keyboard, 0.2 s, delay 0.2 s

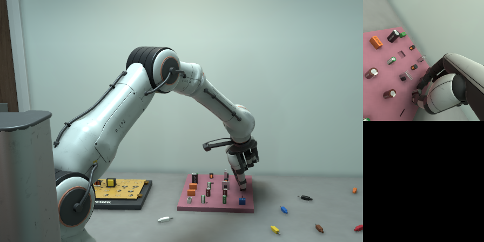R 200 548 1410, 26 96 4, -6 -3 100, 0, tips 30 49 177, 31 83 179, 8 57 91, -14 54 83, -30 53 77. Base. Camera 593, -1 23 97, 100 3 0

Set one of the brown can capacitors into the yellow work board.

> r7
